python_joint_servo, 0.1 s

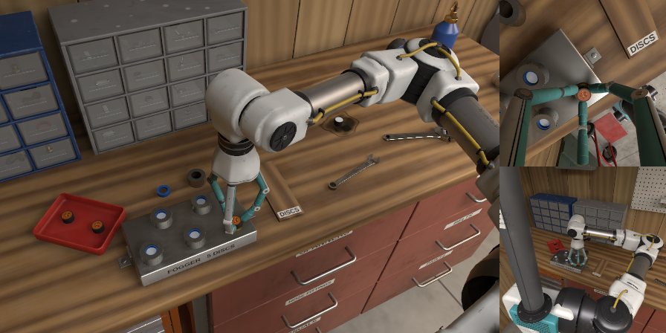R joints 99 24 -83 119 96 -95 -99, 480 31 53, 0 0 -100, -97 -25 0, 21, tips 0 -15 199, 15 9 199, -15 9 199. Torso joints 278. Camera 64 313 725, 56 -42 -72, -57 -82 4
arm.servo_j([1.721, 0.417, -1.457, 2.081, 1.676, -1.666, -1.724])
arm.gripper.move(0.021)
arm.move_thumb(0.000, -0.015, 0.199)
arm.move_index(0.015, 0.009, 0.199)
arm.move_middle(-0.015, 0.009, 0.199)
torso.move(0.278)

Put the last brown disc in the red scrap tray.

arm.gripper.move(0.005)
arm.move_thumb(0.000, -0.006, 0.197)
arm.move_index(0.005, 0.003, 0.196)
arm.move_middle(-0.006, 0.003, 0.196)
